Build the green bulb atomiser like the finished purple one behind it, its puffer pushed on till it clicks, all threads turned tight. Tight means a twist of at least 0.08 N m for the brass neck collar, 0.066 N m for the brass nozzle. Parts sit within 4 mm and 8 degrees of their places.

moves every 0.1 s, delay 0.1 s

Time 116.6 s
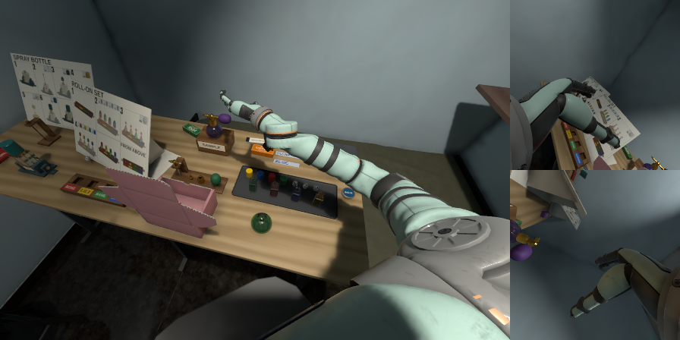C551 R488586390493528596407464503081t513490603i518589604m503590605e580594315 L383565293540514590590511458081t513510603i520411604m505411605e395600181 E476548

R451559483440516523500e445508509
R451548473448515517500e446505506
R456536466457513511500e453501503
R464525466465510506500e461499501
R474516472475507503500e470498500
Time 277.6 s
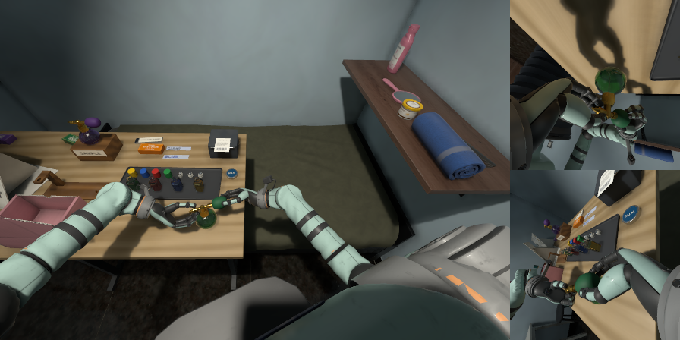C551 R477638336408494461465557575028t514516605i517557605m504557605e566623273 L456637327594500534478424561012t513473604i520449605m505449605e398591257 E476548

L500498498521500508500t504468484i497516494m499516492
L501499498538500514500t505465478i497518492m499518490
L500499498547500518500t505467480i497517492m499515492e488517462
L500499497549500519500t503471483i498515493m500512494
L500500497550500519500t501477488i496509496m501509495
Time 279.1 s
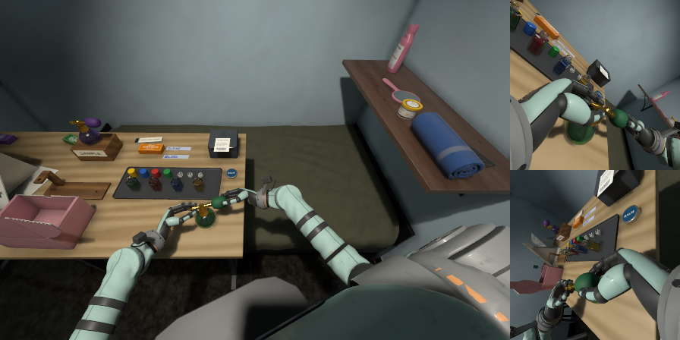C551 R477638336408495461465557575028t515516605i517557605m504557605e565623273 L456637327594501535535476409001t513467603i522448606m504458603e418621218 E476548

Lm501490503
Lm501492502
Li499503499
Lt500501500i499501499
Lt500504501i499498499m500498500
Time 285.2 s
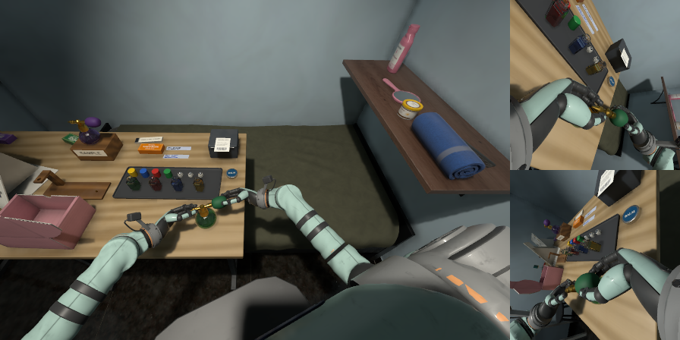C551 R477638336408495461465557575028t514516605i517556605m504557605e566623273 L456637327594499534524429433011t513472604i520447605m505449604e400610225 E476548

L500498500449501482500
L500498500449501481500
L500497500449501481500
L500497500449502481500t501499499
L500497500453502482500
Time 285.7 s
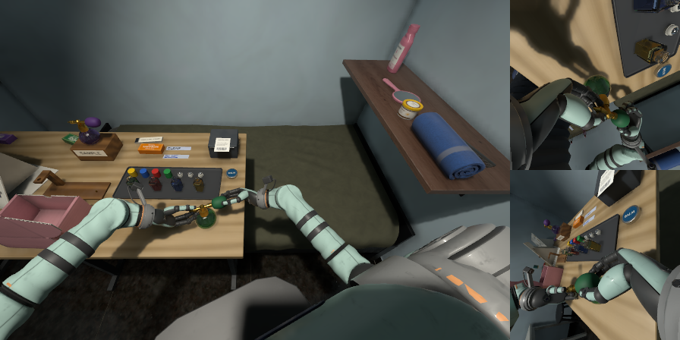C551 R477638336408495461465557575028t514516605i517556605m504557605e566623273 L455637327594500535492403522012t512472604i520447605m505449604e393596246 E476548

L501497500472501489500
Lt501498499
Lt500499500
L501497499500500500500t500499500
hold
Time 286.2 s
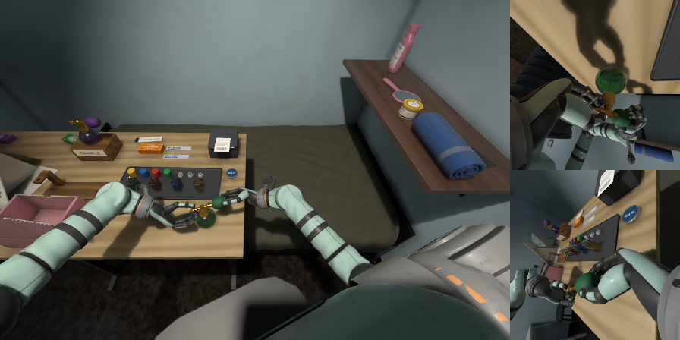C551 R477638336408494461465557575028t514516605i517557605m504557605e566623272 L455637327594500534477424561011t513471603i520447605m505449604e398592257 E476548

hold
hold
hold
L500499499t500502501i500501500m500500501
L500500498t500494499i499505499m500503499
Lt500502501i500502500m500500501
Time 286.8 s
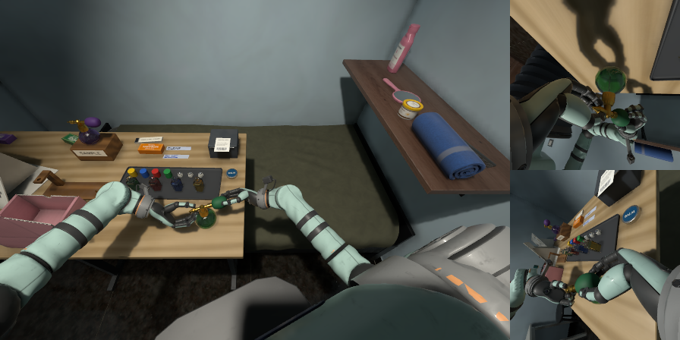C551 R477638336408494461465557575028t514516605i517557605m504557605e566623273 L455637327594500534477424561011t513471603i520448605m505449605e398592257 E476548

L500499499501500501500t500496499i499503499m500502499
L500499499502500501500t502483494i498508497m500508497
L501499499505500502500t504472486i497514494m499513493
L501499498520500507500t503475487
L500499498537500514500t503476488
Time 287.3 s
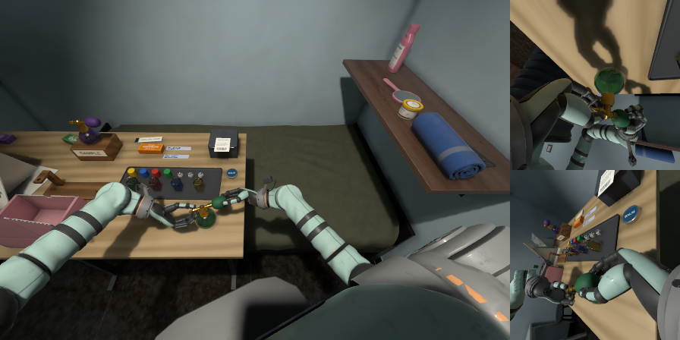C551 R477638336408494461465557575028t514516605i517556605m504557605e566623272 L456637327594500534480419555004t513468603i519452604m505452604e397592256 E476548

L500499498547500518500t501479490i499510496m500510496
L500499497550500519500t500481491m501508496e495522458
L500499497551500519500t498483492i499508497m501506497
L501499498551500518500t497486494i499506498m501504498
Rt501527492 L501499499551500518500t496489496i499505499m500503499
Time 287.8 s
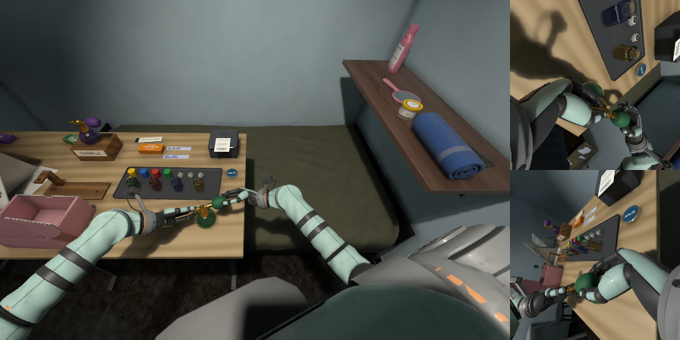C551 R477638336408494461465556575028t514516605i517556605m504557605e566623273 L456637327594501534511405470004t515468603i519452604m505453604e393601237 E476548

L501499498550499518500t496492497i500504499m500502499
L501499498547499517500t497493498i500503499m500502499e536530470
L501500499543499516500t497495498i500502499m500502499e561537474
L500500499532498511500t498496499e564532482
L500500499516498505500t499495498
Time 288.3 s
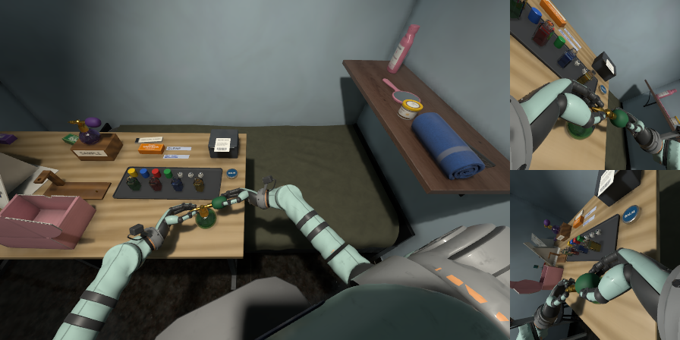C551 R477638336408494461465557575028t513516605i517556605m504558605e566623273 L456637327594501534532467411006t513469603i520451605m505451604e411618220 E476548

Lt499491497i499504499m500504498
Lt499490496m500505498
Lt500488496i499505498
Lt500494498i499502499m500502499
Lt500501500i500499500m499500500
L500499499501500500500m500499500
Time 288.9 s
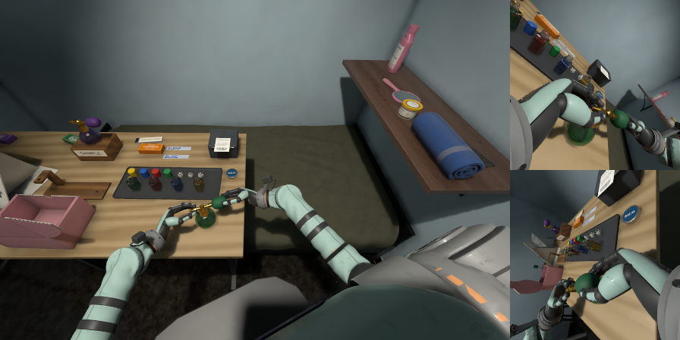C551 R477638336408495461465557575028t513516605i517556605m504558605e566623273 L456637327594500535534476409005t513469603i520452605m505451604e420621218 E476548

Lt500502500i500498500m500498500
L501498499492501497500t499502500i500498500m500497500
L501498499476501491500e452479511
Rt503527492 L500498499465500487500i500499500
L499498499458500485500
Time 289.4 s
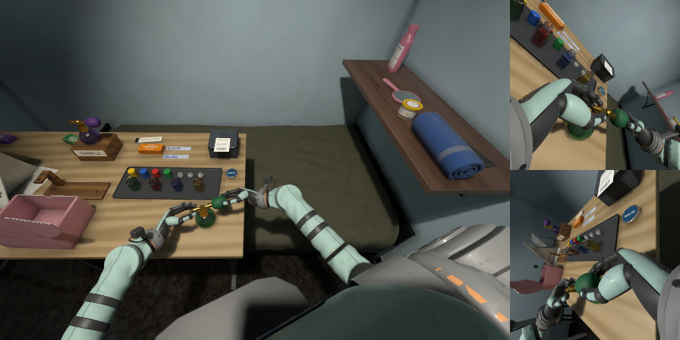C551 R477638336408494461465557575028t513516605i517556605m504558605e565623273 L456637327594500534531459414011t513472604i520449605m505448604e411618220 E476548

L499498500453500482500
L499498500450500482500t500501500i500499500
L500497500449500482500m500499500
L500497500449501481500i500499500
L500497500449501481500
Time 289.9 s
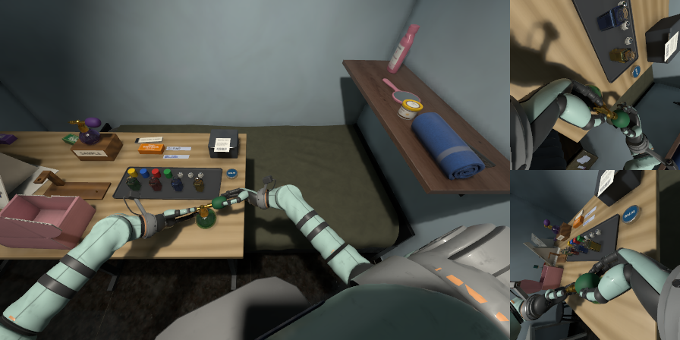C551 R477638336408495461465557575028t513516605i517556605m504558605e566623273 L455637327594500535507402480013t512474604i520448605m505448604e394602236 E476548

L501497500449501481500
L501497500451501481500
L501496500468501487500
L502496500488501495500
Lt501501500i500499500
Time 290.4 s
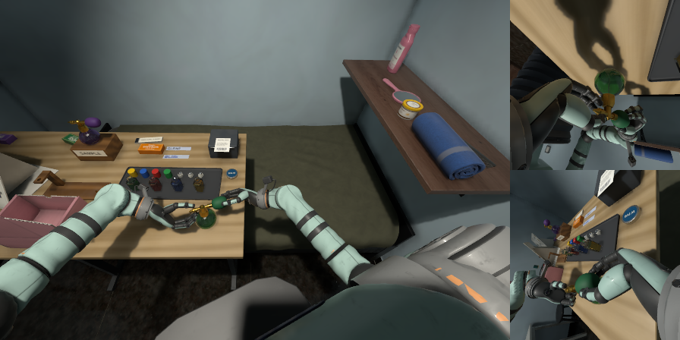C551 R477638336408494461465557575028t514516605i517556605m504557605e566623272 L455637327594500535478423560014t512474604i520447605m505447604e397592256 E476548

Lt501501501m500499501
hold
hold
Rt504527492
L501499500
hold
